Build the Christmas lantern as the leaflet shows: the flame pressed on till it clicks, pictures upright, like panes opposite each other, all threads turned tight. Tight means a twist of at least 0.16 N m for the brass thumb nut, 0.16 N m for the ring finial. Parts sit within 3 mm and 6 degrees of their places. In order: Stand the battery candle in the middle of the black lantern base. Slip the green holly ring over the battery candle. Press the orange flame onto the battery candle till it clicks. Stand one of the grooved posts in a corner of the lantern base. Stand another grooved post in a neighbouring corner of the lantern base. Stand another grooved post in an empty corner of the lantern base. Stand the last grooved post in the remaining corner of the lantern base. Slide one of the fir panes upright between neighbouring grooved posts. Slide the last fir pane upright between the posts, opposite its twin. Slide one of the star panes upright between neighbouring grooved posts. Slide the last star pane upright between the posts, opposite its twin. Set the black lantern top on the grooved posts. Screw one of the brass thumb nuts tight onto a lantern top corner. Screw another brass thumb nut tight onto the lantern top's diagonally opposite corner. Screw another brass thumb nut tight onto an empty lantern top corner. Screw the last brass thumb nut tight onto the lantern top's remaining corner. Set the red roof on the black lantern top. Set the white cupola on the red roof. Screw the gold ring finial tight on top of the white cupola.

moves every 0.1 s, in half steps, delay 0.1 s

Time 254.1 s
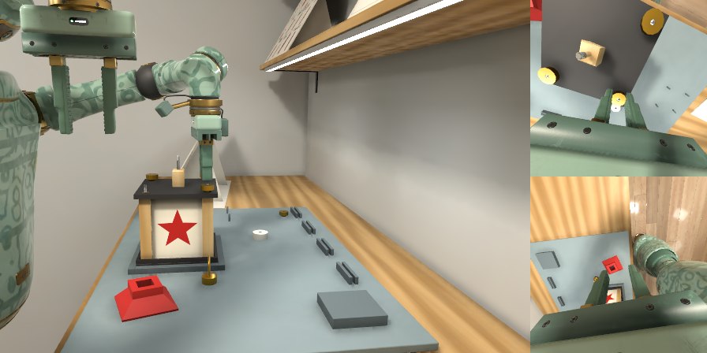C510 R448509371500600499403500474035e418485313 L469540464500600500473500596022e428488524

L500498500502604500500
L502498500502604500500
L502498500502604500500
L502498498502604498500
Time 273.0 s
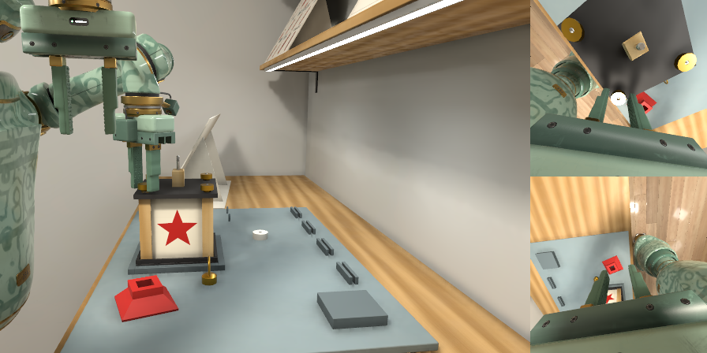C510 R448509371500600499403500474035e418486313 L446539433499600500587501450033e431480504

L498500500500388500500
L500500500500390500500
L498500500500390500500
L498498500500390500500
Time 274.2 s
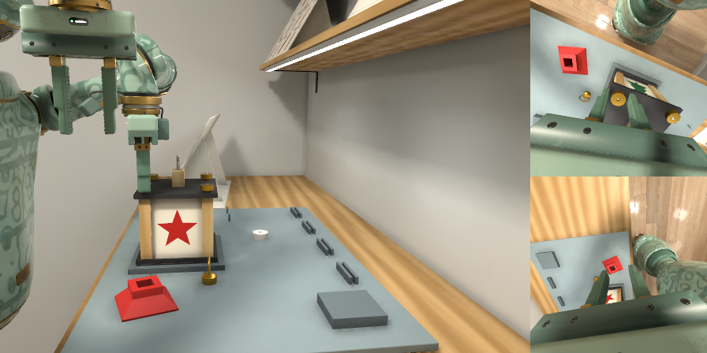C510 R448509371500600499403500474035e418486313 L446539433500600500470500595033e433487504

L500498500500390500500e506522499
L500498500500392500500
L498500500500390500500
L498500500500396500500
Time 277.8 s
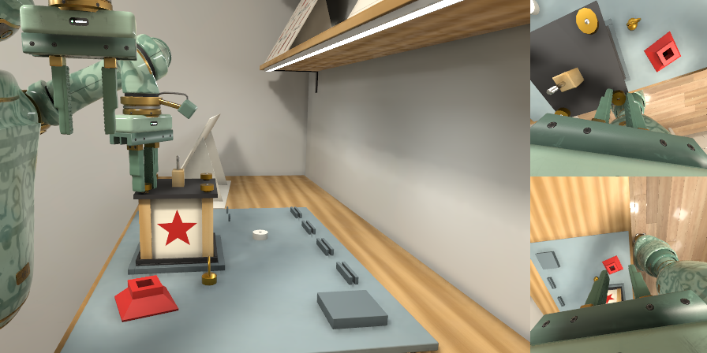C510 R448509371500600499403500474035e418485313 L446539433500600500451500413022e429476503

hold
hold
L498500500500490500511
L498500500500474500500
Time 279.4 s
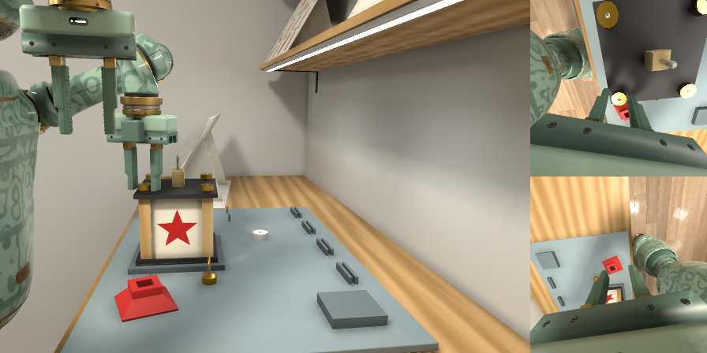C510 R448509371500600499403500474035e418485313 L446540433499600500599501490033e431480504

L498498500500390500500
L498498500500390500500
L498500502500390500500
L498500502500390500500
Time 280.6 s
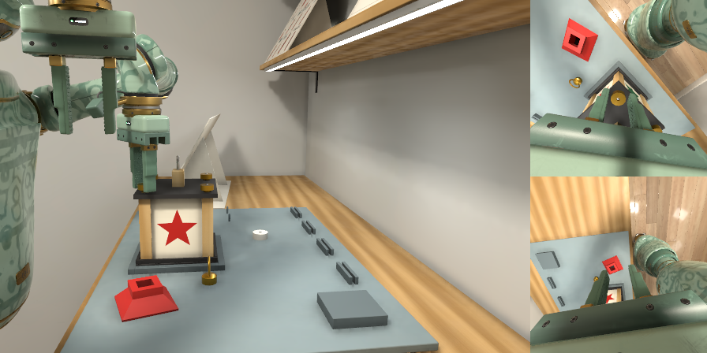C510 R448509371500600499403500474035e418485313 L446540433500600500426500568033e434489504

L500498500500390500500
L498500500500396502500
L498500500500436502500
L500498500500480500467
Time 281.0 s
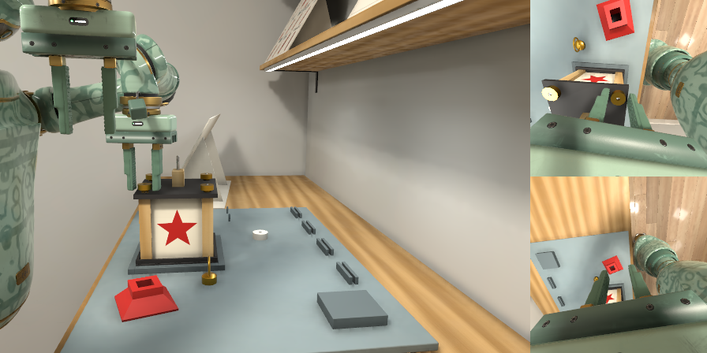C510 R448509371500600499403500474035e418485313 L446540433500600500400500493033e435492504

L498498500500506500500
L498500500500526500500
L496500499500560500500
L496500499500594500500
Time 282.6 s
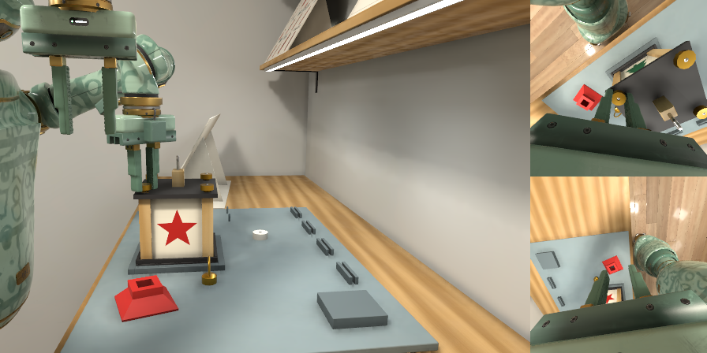C510 R448509371500600499403500474035e418485313 L446540433500600500569500572022e432482504

L498500500500610500500
L498500500500610500500
L498500500500612500500
L498500500500610500500
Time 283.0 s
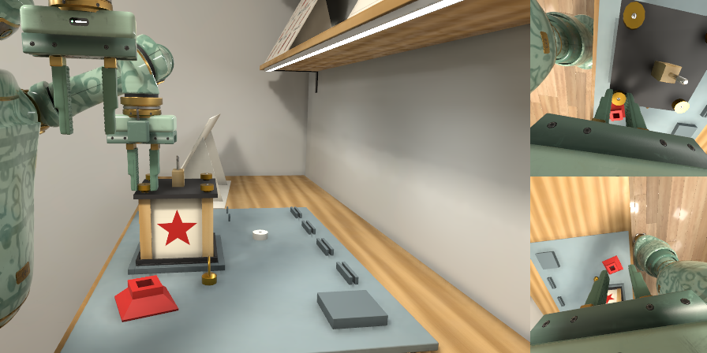C510 R448509371500600499403500474035e418485313 L446540433500600500600500498022e431480504

L498500500500610500500
L498500500500610500500
L498500500500610500500
L498500500500612500500
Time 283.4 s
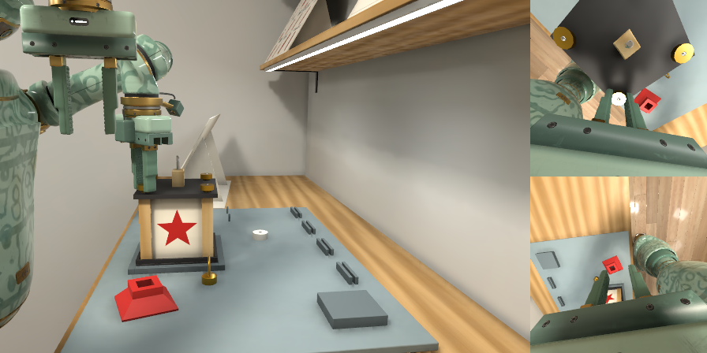C510 R448509371500600499403500474035e418485313 L446540433500600500566501424022e430478503

L498500500500612500500
L498500500500610500500
L498500500500610500500
L498500500500602500500
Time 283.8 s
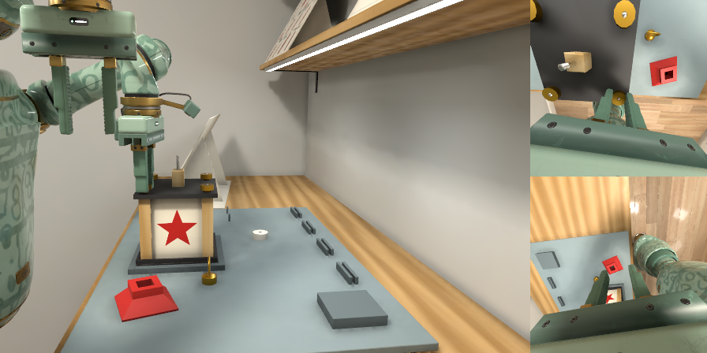C510 R448509371500600499403500474035e418485313 L446540433500600500488500401022e429476503

L498500500500564500500
L498500500500524500500
hold
hold
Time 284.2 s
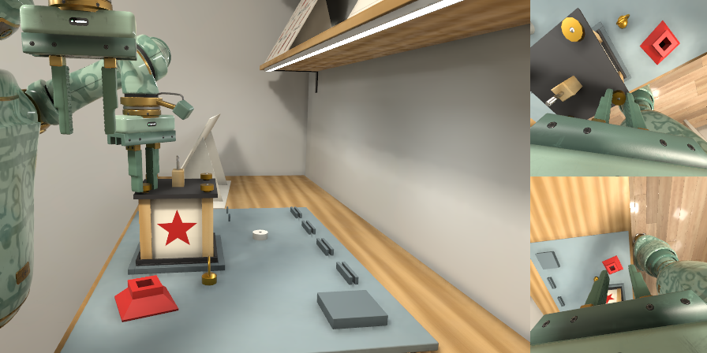C510 R448509371500600499403500474035e418485313 L446540433500600500442500418022e429476503

L498500500500490500511
L498500500500474500500
L500500500500440500500e506514503
L500500500500408500500
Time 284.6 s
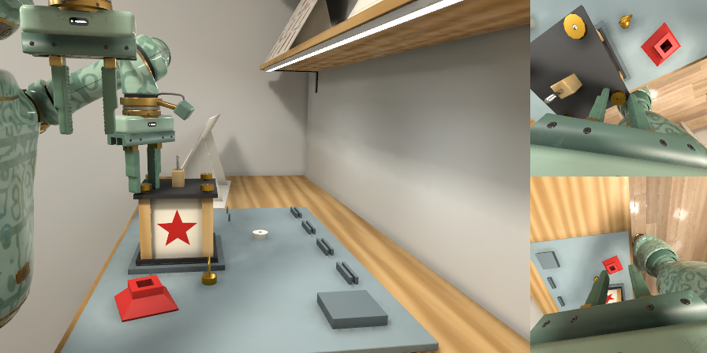C510 R448509371500600499403500474035e418485313 L446540433500600500449500414033e429476503

L500500502500392500500
L500498500500390500500
L498498500500390500500
L498500502500390500500
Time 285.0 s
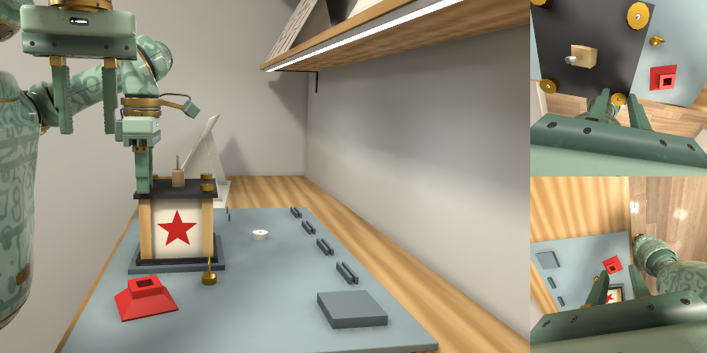C510 R448509371500600499403500474035e418485313 L446540433500600501522501402033e430478503

L500500502500390500500
L500498502500390500500
L498498500500388500500
L498500500500390498500
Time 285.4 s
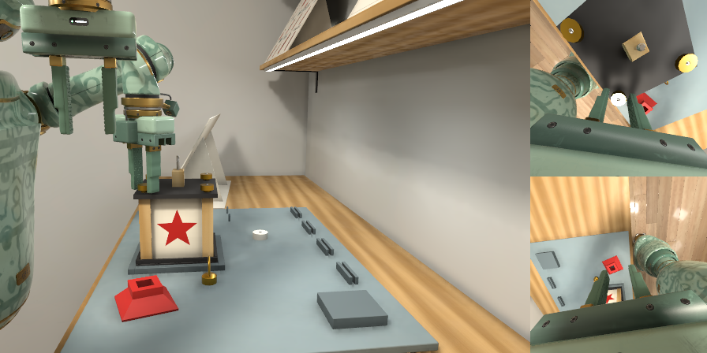C510 R448509371500600499403500474035e418485313 L446540433499600501587501451033e431479503

L498500500500390498500
L498500500500390500500
L498500502500390500500
L498498502500390500500
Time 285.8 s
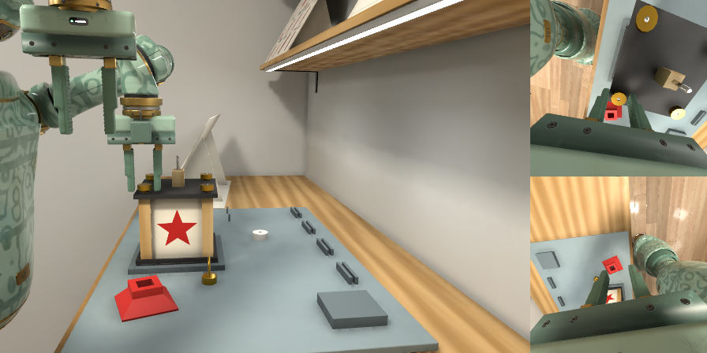C510 R448509371500600499403500474035e418485313 L446540433500600500595500531033e431481504

L498498500500390500500
L498498500500390500500
L498500500500390500500
L500500500500390500500e508518501
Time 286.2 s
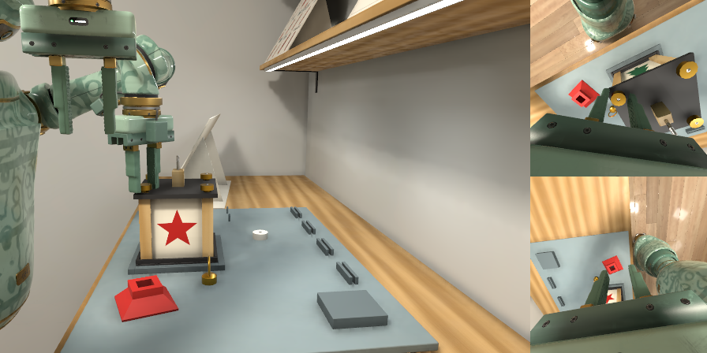C510 R448509371500600499403500474035e418485313 L446540433499600500541500591033e432483504

L500500500500390500500
L500500500500390500500
L498498500500390500500
L498498498500388500500
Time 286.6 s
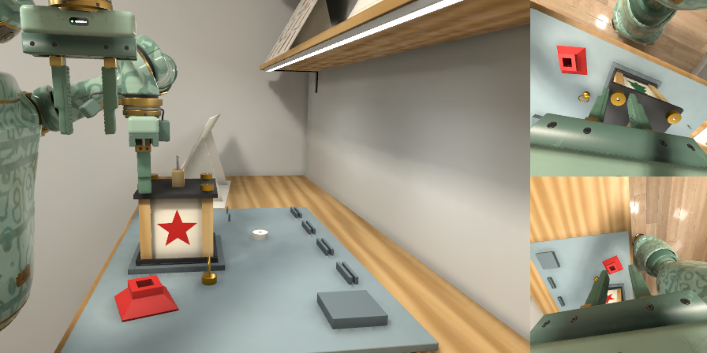C510 R448509371500600499403500474035e418486313 L446540433500600500460500592033e433486504

L498500500502388500500
L500500500502390500500
L498500500500390500500e506524499
L498500500500398500500
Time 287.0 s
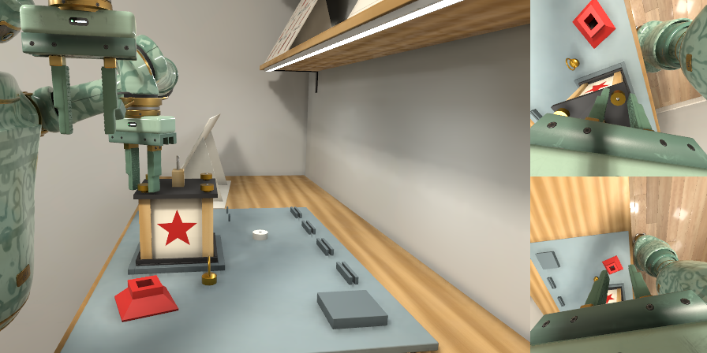C510 R448509371500600499403500474035e418486313 L446540433500600501405500532033e434489504

L498500500500436500500
L500500500500480500467
L500498500500508500500
L498498500500524500500
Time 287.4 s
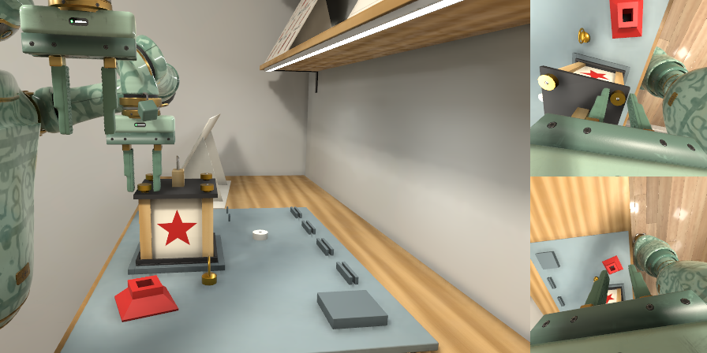C510 R448509371500600499403500474035e418485313 L446540433500600500401500483033e435492504

L498498500500560500500
L498500500500594500500
L500500502500608500500
L498500502500610500500
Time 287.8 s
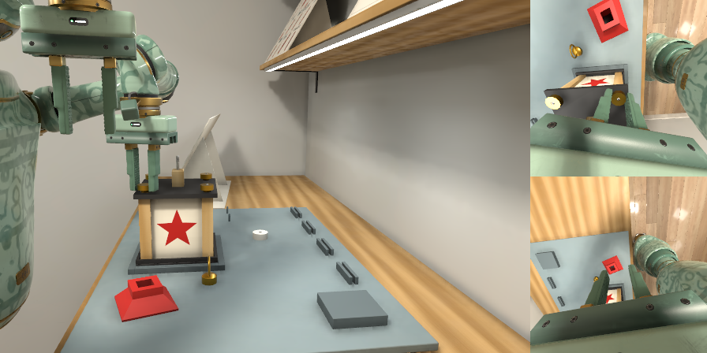C510 R448509371500600499403500474035e418485313 L446540433500600500403500526024e434490504

L498500502500610500500
L498500502500610500500
L498500502500610500500
L498500502500610500500
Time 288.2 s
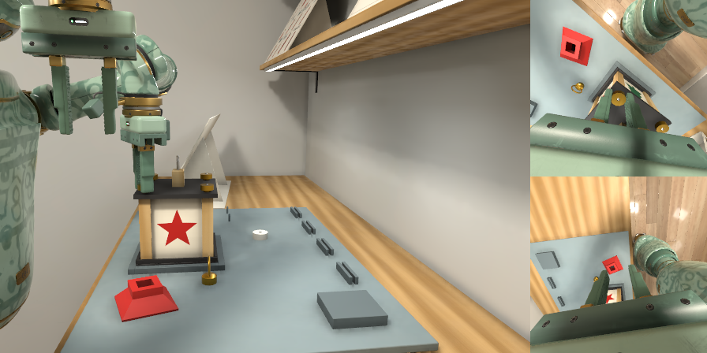C510 R448509371500600499403500474035e418485313 L446540433499600500445499583024e433486504

L500500502500610500500
L500500502498612500500
L500500500498610500500
L500500500500610500500
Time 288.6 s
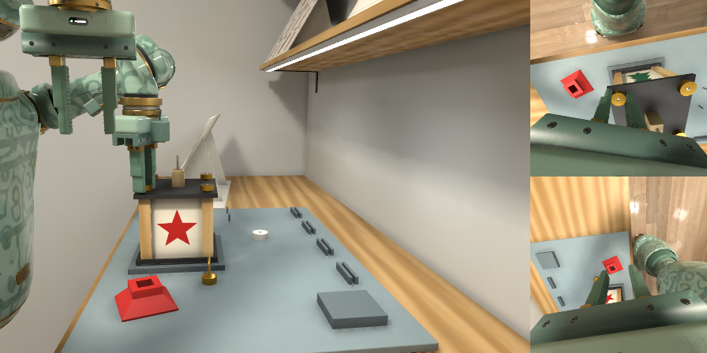C510 R448509371500600499403500474035e418485313 L446540433500600500534500594024e432483504

L500500500500610500500
L500500500498612500500e500500502
L500500500498610500500
L500502500500610500500
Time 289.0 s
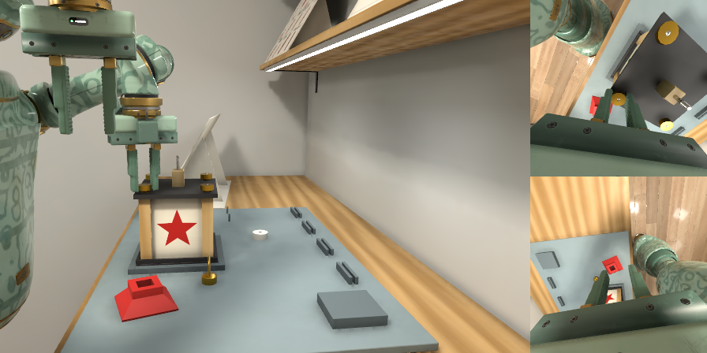C510 R448509371500600499403500474035e418485313 L446540433500600500593500538024e431481504

L500502500500610500500
L500502500500612500500
L498502500500610500500
L498502498500610500500
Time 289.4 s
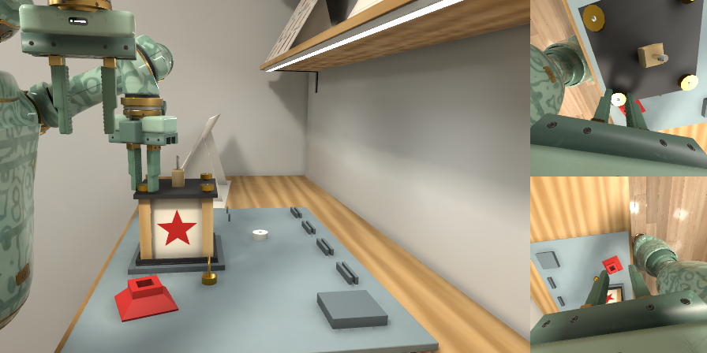C510 R448509371500600499403500474035e418486313 L446540433500600500594500467024e431479504

L498502498500610500500
L498502500500610500500
L498502500500610500500
L498502500500612500500
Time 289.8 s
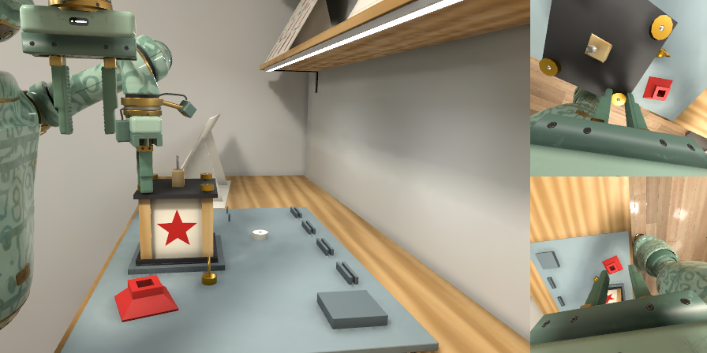C510 R448509371500600499403500474035e418486313 L446540433500600500529500404024e430477503

L498502500500612500500
L498502500500602500500
L498502500500564500500
hold
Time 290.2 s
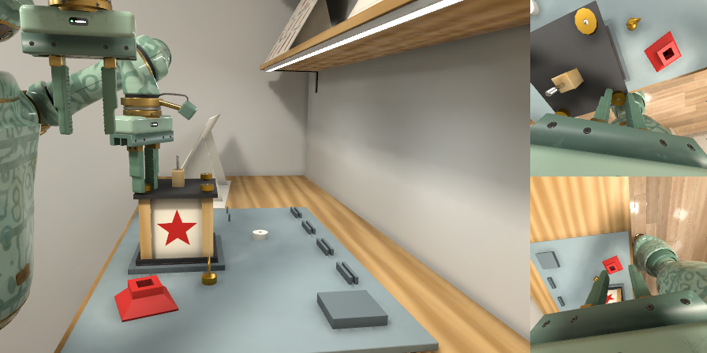C510 R448509371500600499403500474035e418486313 L446540433500600500451500413024e429476503

hold
L498502500500500500500
hold
L500500500
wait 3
L498500500500490500510
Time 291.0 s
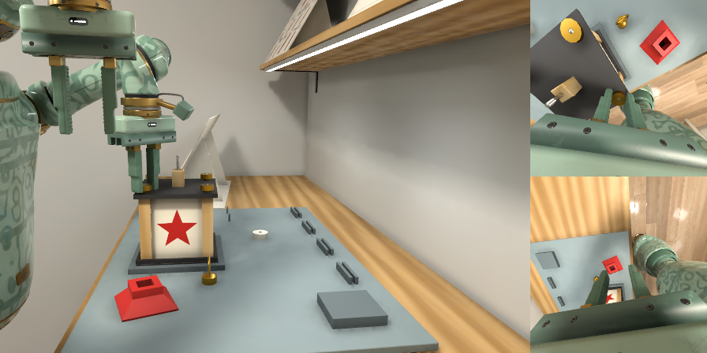C510 R448509371500600499403500474035e418486313 L446540433500600500442500419024e429476503

L498502500500474500500
L498502500500444500500
L500500502500414500500
L500498502500400500500
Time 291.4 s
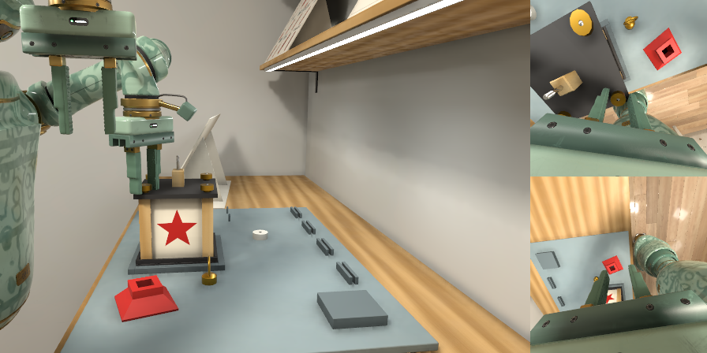C510 R448509371500600499403500474035e418486313 L446540433500600500461500408034e429477503

L500498500500398500500
L498498500500398500500
L498500500500398500500
L498500502500398500500
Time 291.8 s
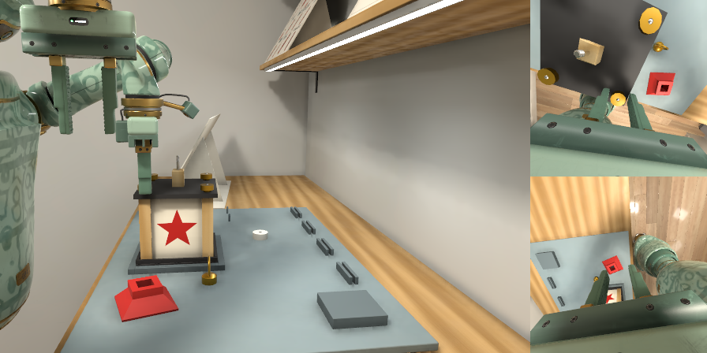C510 R448509371500600499403500474035e418486313 L446540433499600501535501406034e430477503

L498498502500398500500
L498498502500398500500
L498500500500398500500
L500500500500398500500
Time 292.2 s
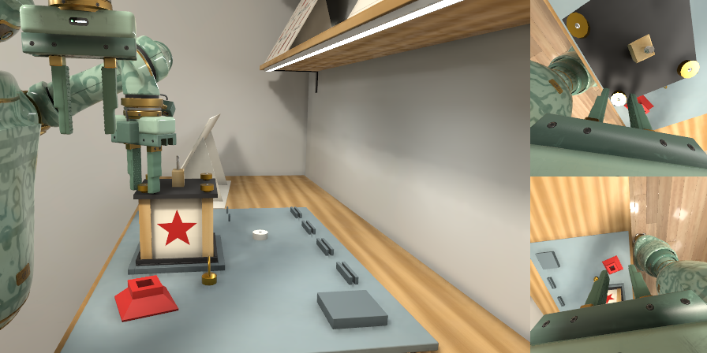C510 R448509371500600499403500474035e418486313 L446540433499600500591501458034e430478503

L500500500500398498500
L498500500500398500500
L496498499500398500500e506514503
L498498502500398500500
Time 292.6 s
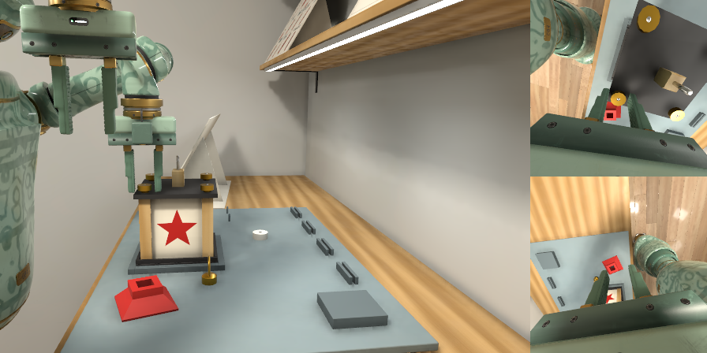C510 R448509371500600499403500474035e418486313 L446540433499600500594501533034e431479503

L498500500500398500500
L500500500500398500500
L498498500500398500500
L498498500500398500500
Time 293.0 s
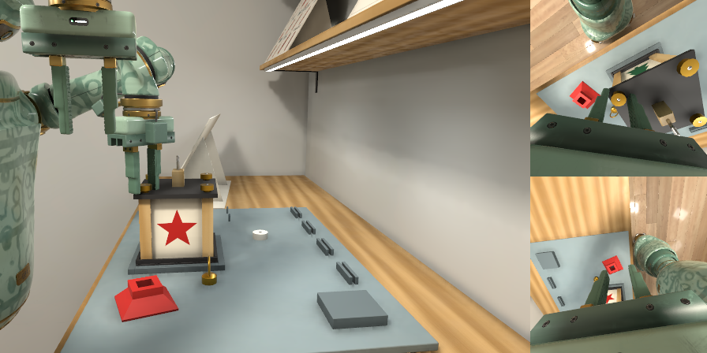C510 R448509371500600499403500474035e418486313 L446540433499600500545500589034e432482504

L498500500502398500500
L500500500502398500500
L500500500500398500500
L498498500500398500500
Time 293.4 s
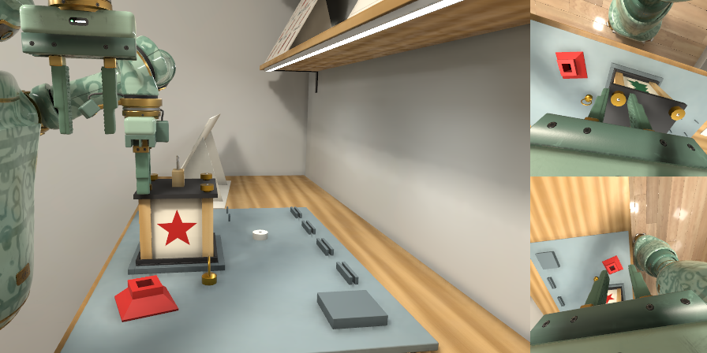C510 R448509371500600499403500474035e418486313 L446540433500600500470499595034e432484504

L498498500500398500500
L498500500500398500500
L498500500500404500500
L500500500500440500500
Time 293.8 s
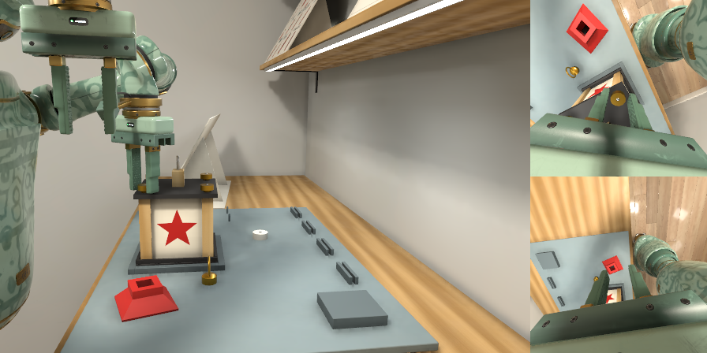C510 R448509371500600499403500474035e418486313 L446540433500600500412500547034e433486504

L500500500500480500466
L500500500500508500500
L498498500500526500500
L498498502500556500500
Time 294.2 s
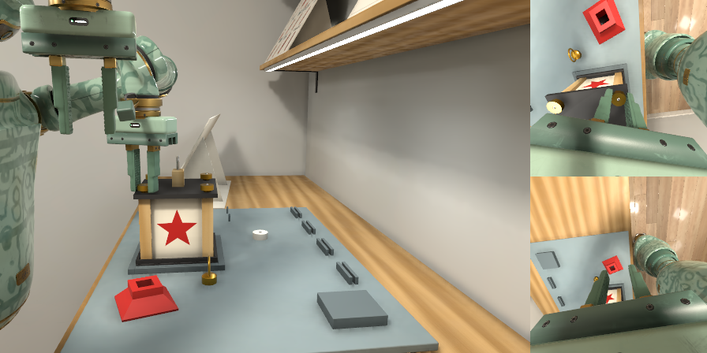C510 R448509371500600499403500474035e418486313 L446540433500600500403500525023e433487504

L498500502500586500500
L498500502500600500500
L498500502500602500500
L498500502500602500500
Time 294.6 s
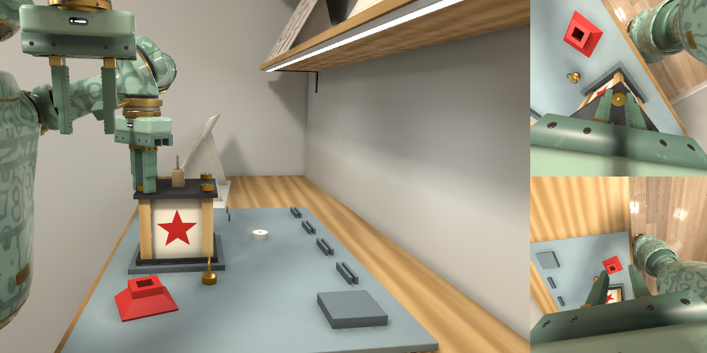C510 R448509371500600499403500474035e418486313 L446540433499600500431500573022e433485504

L498500502500604500500
L498500502500604498500
L500500500500602498500
L500500500500602500500e500500498
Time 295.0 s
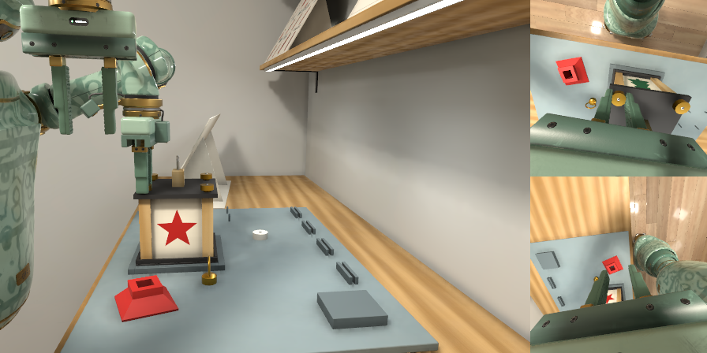C510 R448509371500600499403500474035e418486313 L446540433500600500502500600022e432482504

L500500500500602500500
L500500500500602500500
L500500500500602500500
L500500500500602500500
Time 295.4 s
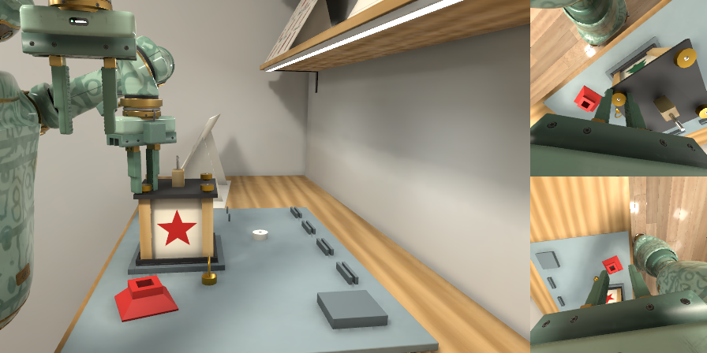C510 R448509371500600499403500474035e418486313 L446540433500600500571500570022e431481504

L500500500498604500500
L500500500498602500500
L500500500500602500500
L500500500500602500500
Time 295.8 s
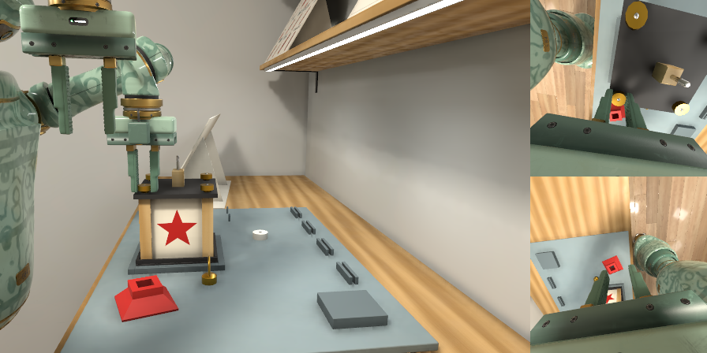C510 R448509371500600499403500474035e418486313 L446540433500600500600500501022e431479504

L500500500500604500500
L500500500500602500500
L500500500500602500500
L498500500500602500500
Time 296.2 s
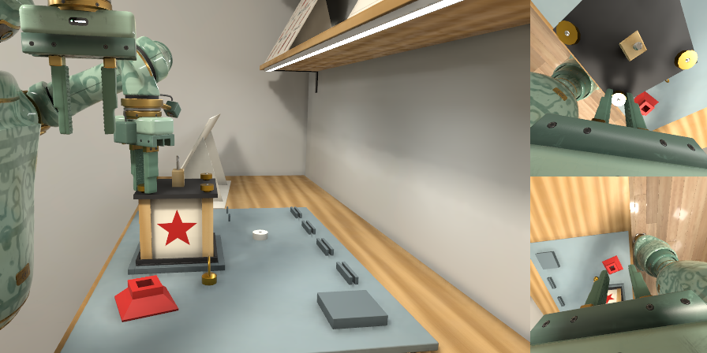C510 R448509371500600499403500474035e418486313 L446540433500600500572501431022e430478503

L498500500500602500500
L498500500500602500500
L498500500500602500500
L498500500500602500500
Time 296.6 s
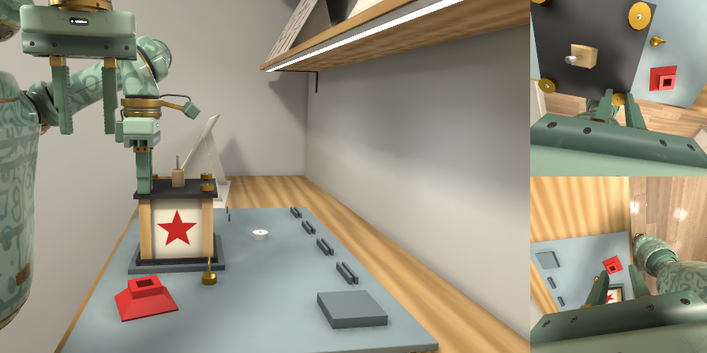C510 R448509371500600499403500474035e418486313 L446540433500600500504500400022e430477503

L498500500500596500500
L498500500500560500500
hold
hold
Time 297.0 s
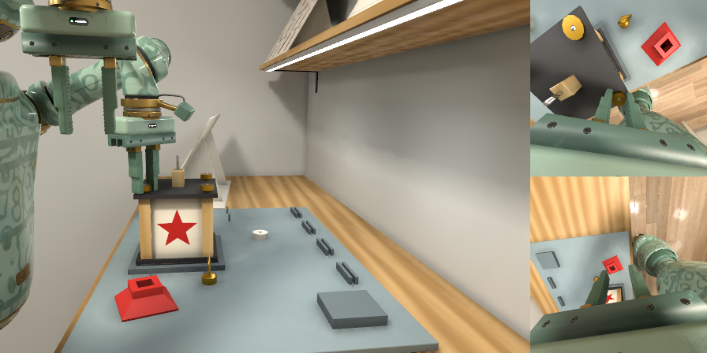C510 R448509371500600499403500474035e418486313 L446540433500600501443500418022e429476502

hold
L498500500500492500511
L498500500500476500500
L500500500500444500500
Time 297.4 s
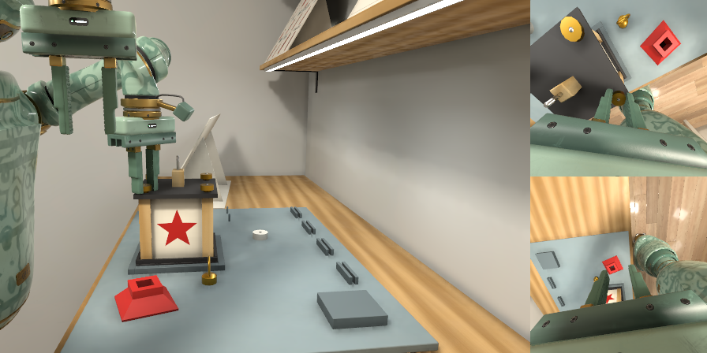C510 R448509371500600499403500474035e418486313 L446540433500600501443500418022e429476502

L500500500500414500500
L500498500500400500500
L500498502500398500500
L500500502498398500500
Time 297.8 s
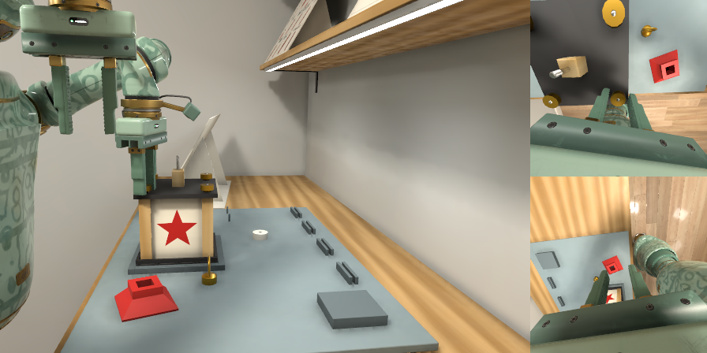C510 R448509371500600499403500474035e418486313 L446540433499600501497501400033e429476502

L498500500500398500500
L498500500500398500500
L500498500500398500500e504508503
L500498502500398500500
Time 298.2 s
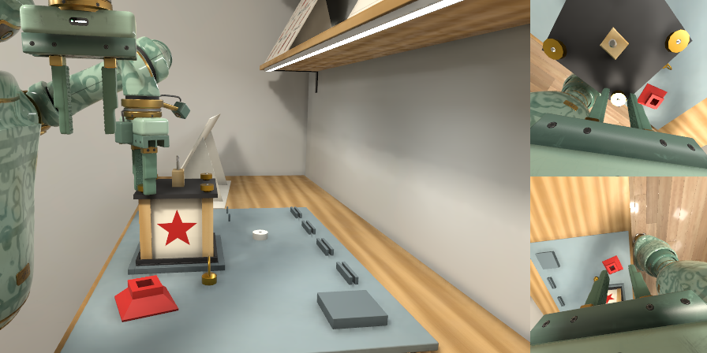C510 R448509371500600499403500474035e418486313 L446541433499600500568501426033e430477503

L498500502500398500500
L498500500500398500500
L498498500500398500500
L498498500500398500500
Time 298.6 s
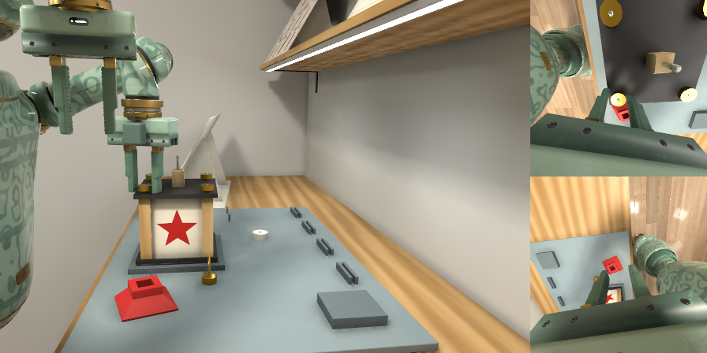C510 R448509371500600499403500474035e418485313 L446541433499600500600501494033e430479503

L498500502500398500500
L498500502502398500500e504510501
L498500500502396500500
L498500498500398500500
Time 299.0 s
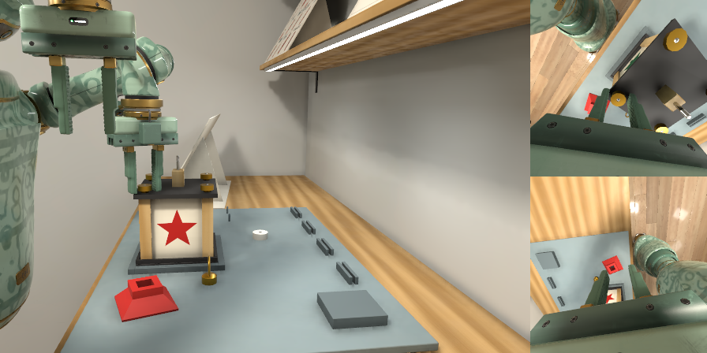C510 R448509371500600499403500474035e418485313 L446541433499600500582501558033e431480504

L498498500500398500500
L498498502500398500500
L500498500500398500500
L500500500500398500500
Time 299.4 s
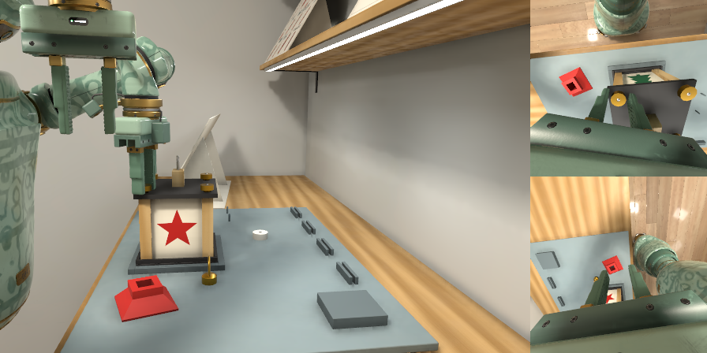C510 R448509371500600499403500474035e418486313 L446540433499600500508500600033e432482504

L498500500500398500500e508516499
L498500500502398500500
L498500500502406500500
L500500500500440500500
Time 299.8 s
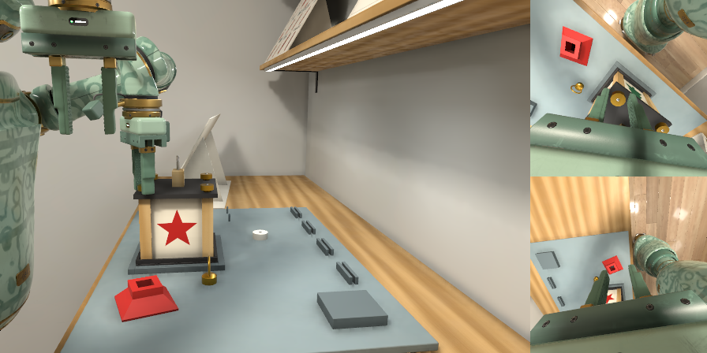C510 R448509371500600499403500474035e418486313 L446540433500600500436500577033e433485504

L498498500500480500467
L498498500500508500500
L498500500500526500500
L498500500500558500500
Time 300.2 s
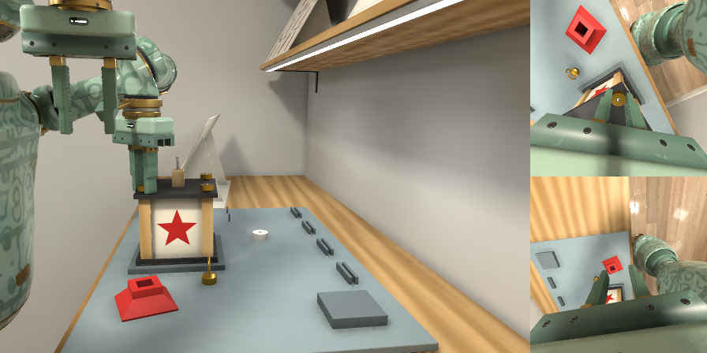C510 R448509371500600499403500474035e418486313 L446540433500600500420499560022e433486504

L498500500500590500500
L498500502500606500500
L498500502500608500500
L498500502500608500500
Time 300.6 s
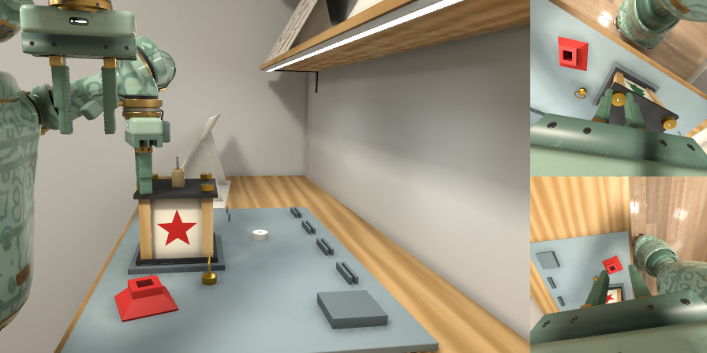C510 R448509371500600499403500474035e418486313 L446540433500600500467499595022e432484504

L498500500500608500500
L500500500500608500500
L500500500500608500500
L500500500500608500500
